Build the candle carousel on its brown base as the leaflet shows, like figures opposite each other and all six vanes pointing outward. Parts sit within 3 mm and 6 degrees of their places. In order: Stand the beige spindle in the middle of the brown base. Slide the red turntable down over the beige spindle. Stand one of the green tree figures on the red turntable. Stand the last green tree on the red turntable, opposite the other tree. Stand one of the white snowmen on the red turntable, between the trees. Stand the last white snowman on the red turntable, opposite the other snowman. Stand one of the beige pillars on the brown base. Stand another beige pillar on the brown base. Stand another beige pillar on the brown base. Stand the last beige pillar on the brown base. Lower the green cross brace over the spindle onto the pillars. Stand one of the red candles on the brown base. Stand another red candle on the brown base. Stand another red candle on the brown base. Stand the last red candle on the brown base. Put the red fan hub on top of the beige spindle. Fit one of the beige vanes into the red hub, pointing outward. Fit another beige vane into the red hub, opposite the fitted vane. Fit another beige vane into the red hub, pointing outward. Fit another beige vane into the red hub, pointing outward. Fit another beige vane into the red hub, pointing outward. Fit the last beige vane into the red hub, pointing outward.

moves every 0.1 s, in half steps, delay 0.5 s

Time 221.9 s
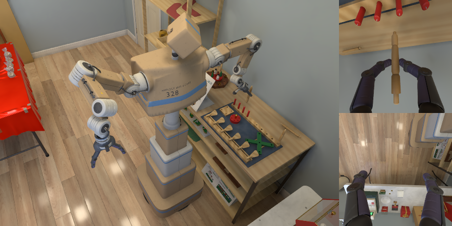C546 R433737408500600500586500552126t500426646i500574647e411656457 L656808608562574525463500593012t500514646i500485646e634700603

L435482607500474498500
L433480609500474500500
L435478607500474500500
L433476609500474500500
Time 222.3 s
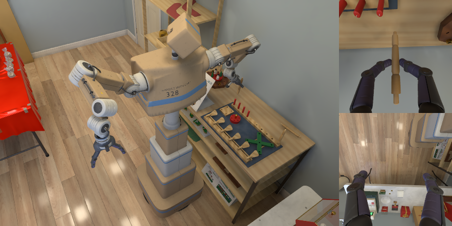C546 R433737408500600500586500552126t500426646i500574647e411656457 L642806630556575536446500584013t500515645i500485646e634702605

L435474607500474500500t500492498i500512496
L435474607502474500500t500493498i500510496
L435472609502474500500
L435472607500474500500t500491497i500513495
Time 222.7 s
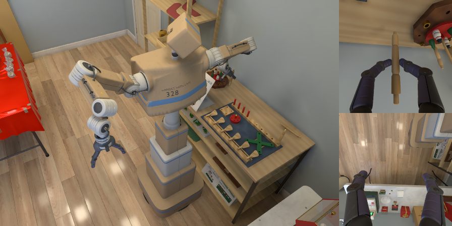C546 R433737408500600500586500552126t500426646i500574647e411656457 L629802652549575545432501573013t500515645i500486646e631707609

L437474605500474500500t500489496i500515494
L437480605502474500500t500488495i500518493
L443502595502478500500t500486494i500520491
L453528581502480500500t500485493i500522490
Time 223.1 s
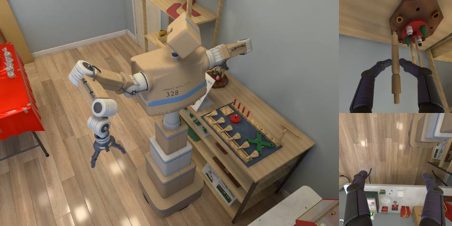C546 R433737408500600500586500552126t500426646i500574647e411656457 L616798675540575553420501560013t500515646i500485646e627712614

L463556563500484500500t500484493i500523489
L475574542502488500500t500485493
L482580526502492500500e460552509
L490576516
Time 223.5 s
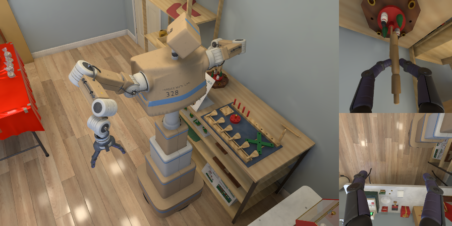C546 R433737408500600500586500552126t500426646i500574647e411656457 L603793696531575559411501545012t500514646i500486646e620716620

L494562510502496500500
L496548506
L498530502
L498518500
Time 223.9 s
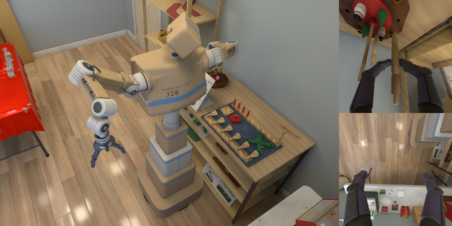C546 R433737408500600500586500552126t500426646i500574647e411656457 L596806709525575562407501536012t500514645i500486646e610724626

L500508500t500487495i500520491
Lt500492497i500513495
Lt500494498i500511496
L500498500
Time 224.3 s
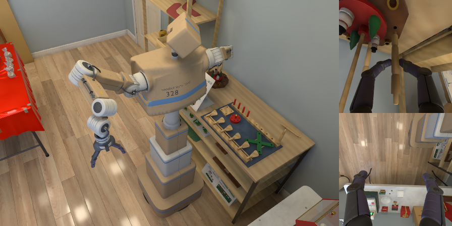C546 R433737408500600500586500552126t500426646i500574647e411656457 L594818711524574562406501534012t500514645i500486646e603732627

hold
Li500510496
hold
hold
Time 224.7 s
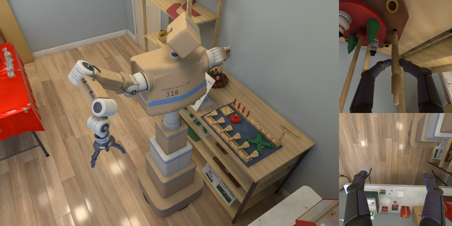C546 R433737408500600500586500552126t500426646i500574647e411656457 L594819711523574563406501534012t500514646i500486646e601734627

hold
hold
hold
L500498498
hold
hold
L500498498
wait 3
L500498500
hold
L500498500
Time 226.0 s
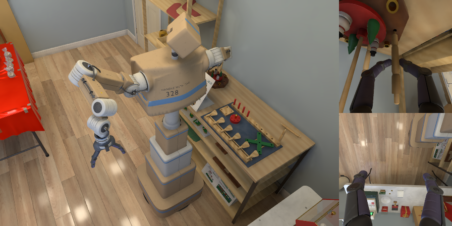C546 R433737408500600500586500552126t500426646i500574647e411656457 L594820711523574563406501534013t500515646i500485646e602734627

hold
hold
L498500502
L496504502
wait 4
L500498500
hold
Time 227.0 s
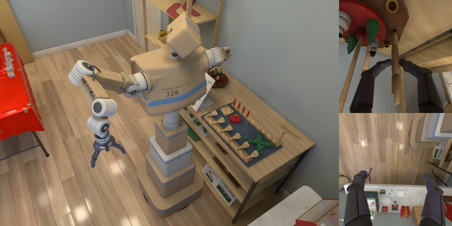C546 R433737408500600500586500552126t500426646i500574647e411656457 L594820712524574563406501534013t500515646i500485646e601734627

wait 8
L500500500
L500502500
hold
L500500498
L500500498
L500500500
L500500500
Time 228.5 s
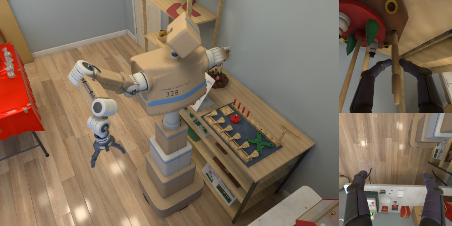C546 R433737408500600500586500552126t500426646i500574647e411656457 L594821712523574563406501534013t500515646i500485646e600735627

L500500500
hold
L500502500
L500506500
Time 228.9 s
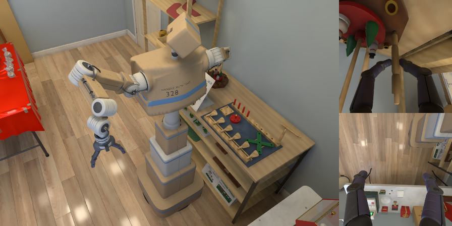C546 R433737408500600500586500552126t500426646i500574647e411656457 L594821712523574563406501534013t500515646i500485646e600735627

L500510500
L498510498
L498510498
L500508500
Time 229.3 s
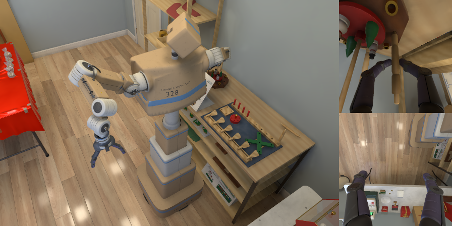C546 R433737408500600500586500552126t500426646i500574647e411656457 L594822712523574563406501534013t500515646i500485646e600735627

L500506500
hold
hold
Lt500494498i500508498
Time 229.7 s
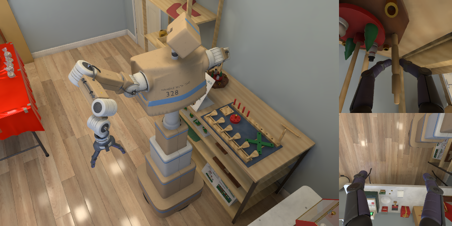C546 R433737408500600500586500552126t500426646i500574647e411656457 L594824712523574563406501534013t500515646i500485646e598737627

Lt500498499i500503499
Lt500501500i500499500
Lt500503500i500497500
Lt500505500i500495500
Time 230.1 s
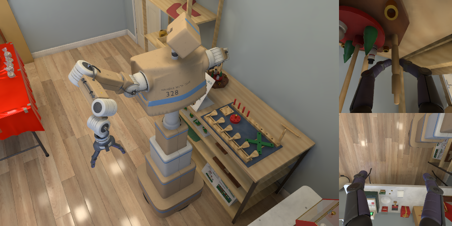C546 R433737408500600500586500552126t500426646i500574647e411656457 L594825712523574563406501534013t500515646i500485646e597738627

Lt500510500i500491500
Lt500507500i500494500
hold
hold
L500494496
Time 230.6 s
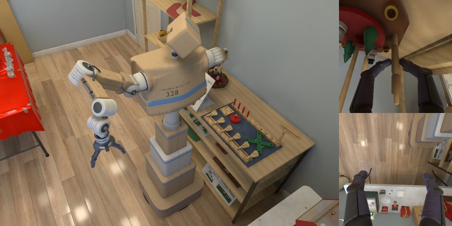C546 R433737408500600500586500552126t500426646i500574647e411656457 L594825712523574563406501534016t500516646i500483647e597738627

L498488492
L496480484
L494472478
L498464466498502500500
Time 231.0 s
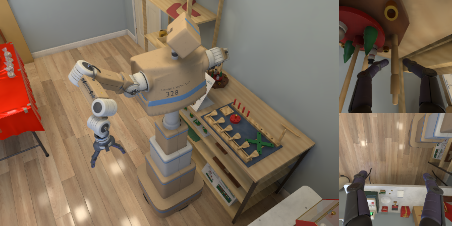C546 R433737408500600500586500552126t500426646i500574647e411656457 L594825712523574563406501534032t500525646i500476647e597738627

L505458456498506500500
L521462438498512502500
L535466422498518502500
L551476407496524502500e556472469
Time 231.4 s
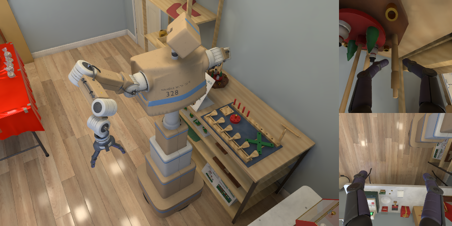C546 R433737408500600500586500552126t500426646i500574647e411656457 L593823709523574563406501534032t500525646i500476647e600736627

L559482399496528500500
L567488393496530500500
L567488393496532502500
L567490391496532502500
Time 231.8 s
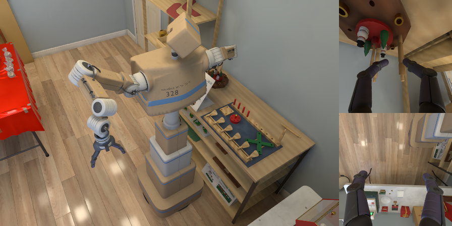C546 R433737408500600500586500552126t500426646i500574647e411656457 L596815699526575561408501539032t500525646i500476647e610730624

L567490393496532502500
L567490395494532502500
L569490391494532502500
L569492391496532502500
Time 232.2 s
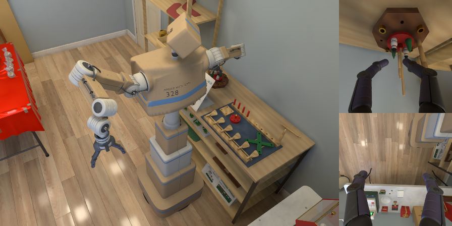C546 R433737408500600500586500552126t500426646i500574647e411656457 L608812678536576554417501555032t500525646i500476647e620723618

L569494393496532502500
L569494393496532504500
L569494395496532504500
L569496393496532504500
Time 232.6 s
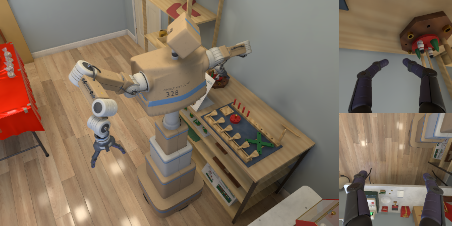C546 R433737408500600500586500552126t500426646i500574647e411656457 L621810656545578543430500572032t500525646i500476647e627716613

L569496393498530504500
L567496395498530504500
L567496393498530504500
L565498395498530504500
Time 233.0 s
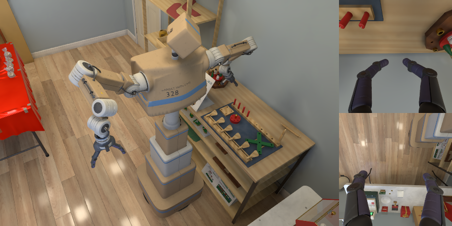C546 R433737408500600500586500552126t500426646i500574647e411656457 L635809633551580531448500585032t500525646i500476647e632707608

L567498395498530504500
L567500395498530506500
L565500395498530506500
L563502393500530504500
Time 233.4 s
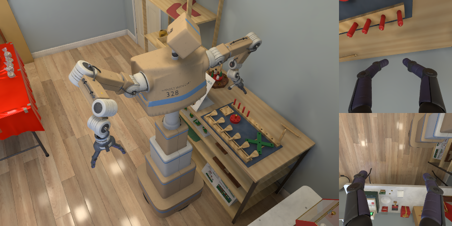C546 R434737408500600500586500552126t500426646i500574647e411656457 L650809611554582519467500594032t500525646i500476647e634697604

L561504393500530504500
L561504393500530504500
L559504389500530504500
L554506387500530504500
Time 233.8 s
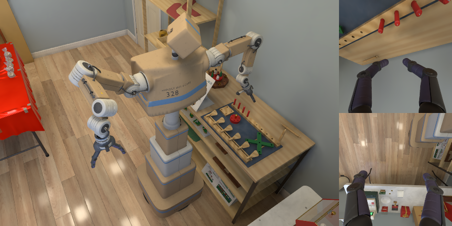C546 R433737408500600500586500552126t500426646i500574647e411656457 L664809589555584506488500599032t500525646i500476647e634694603

L550508387500530504500
L546508385500530504500
L542510385500528504500e505584442
L534510388502526504500
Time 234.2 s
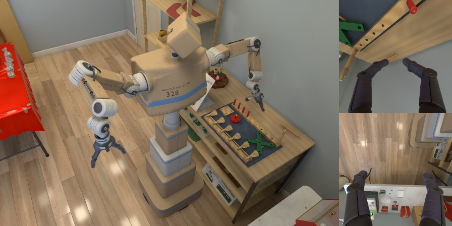C546 R434737408500600500586500552126t500426646i500574647e411656457 L677811566552585495509500600032t500525646i500476647e635701603

L529510392502526502500
L519512410500522502500
L513510432500516500500
L505506458500510498500
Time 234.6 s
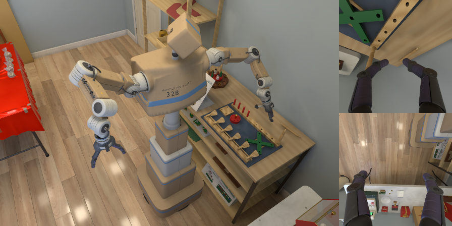C546 R434737408500600500586500552126t500426646i500574647e411656457 L687813542547587485530501595032t500525646i500476647e636718598

L502500478500506498500
L500498494
L498498498
hold
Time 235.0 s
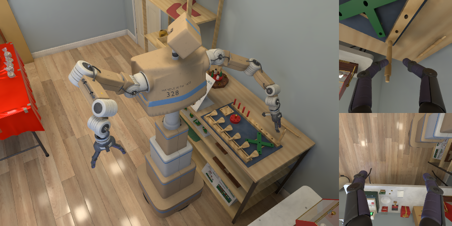C546 R434738408500600500586500552126t500426646i500574647e411656457 L693816522541588478545501589032t500525646i500476647e637731583

hold
hold
hold
R498498502
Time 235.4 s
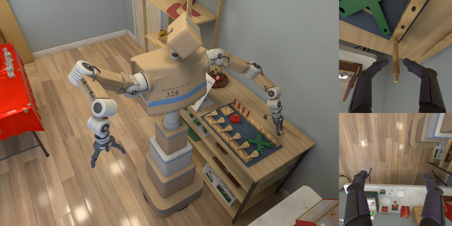C546 R433737408500600500586500552126t500426646i500574647e410656457 L693817517541588477549501587032t500525646i500476647e637734577

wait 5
L498496504
hold
hold
hold
L500502500t500498499i500503499
L502510498t500493498i500510497
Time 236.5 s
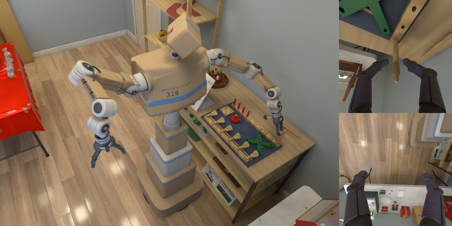C546 R434737408500600500586500552126t500426646i500574647e411656457 L693817517541588477549500587032t500525646i500476647e636734577

L508520496t500497499i500504499
L512526496t500493498i500510497
L512530494t500502502i500496502
L512526494t500502502
L508518496
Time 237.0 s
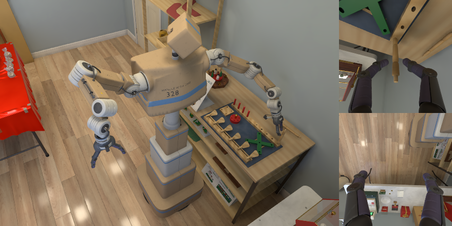C546 R434737408500600500586500552126t500426646i500574647e411656457 L693817517541588477549500587031t500524646i500477647e636734577

L504508500t500501500
L500502500500500500500
L500500500
hold
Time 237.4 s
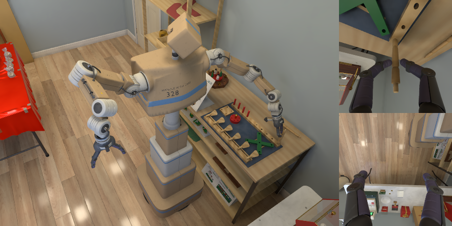C546 R434737408500600500586500552126t500426646i500574647e411656457 L696823516541588477549501587017t500518644i500485644e635737572

hold
hold
hold
L500496502
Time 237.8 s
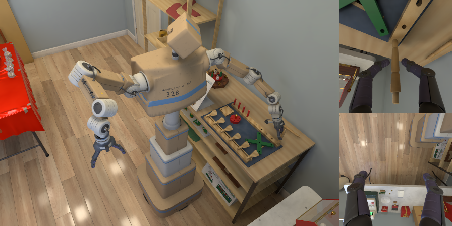C546 R434737408500600500586500552126t500426646i500574647e410656457 L697826515541588477549501587026t500522646i500479647e635739568

hold
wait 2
Lt500495500i500505500
hold
Lt500495500i500506500
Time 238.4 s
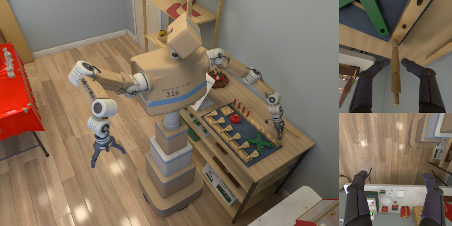C546 R433737408500600500586500552126t500426646i500574647e411656457 L698826515541588477549500587026t500522646i500479647e635739568

Lt500495500i500506500
Lt500495500i500506500
Lt500498499i500505498
Lt500492496i500514494
Lt500486493i500522489
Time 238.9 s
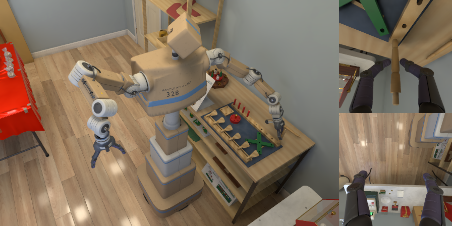C546 R433737408500600500586500552126t500426646i500574647e411656457 L698826515541588477549500587018t500517646i500482647e635739568

Lt500484492i500523488
Lt500484493i500523489
hold
hold
L498494502
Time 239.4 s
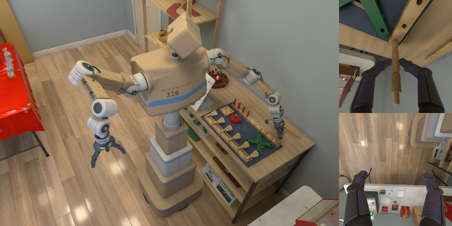C546 R433737408500600500586500552126t500426646i500574647e411656457 L698826515541588477549500587013t500516646i500486647e635739568

L498492502
L498486502
L498480502
L498476504
L496474502
L498472502
